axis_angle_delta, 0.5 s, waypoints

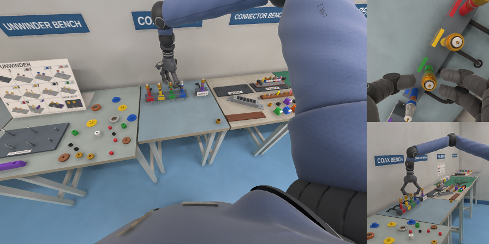R 834 -63 106, 0 0 -100, 90 44 0, 38, tips 0 -31 159, 15 30 160, -15 29 161. Base. Camera 133 -18 561, 63 -12 -77, -18 -98 0

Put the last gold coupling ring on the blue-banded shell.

position: -3.5 -2.4 4.0; rotation: 0.00 -0.02 1.00 19.5; gripper: 4.1; thumb: 0.0 -0.2 0.0; index: 0.0 0.2 0.0; middle: 0.0 0.1 0.0
base: 0.0 0.0 0.0
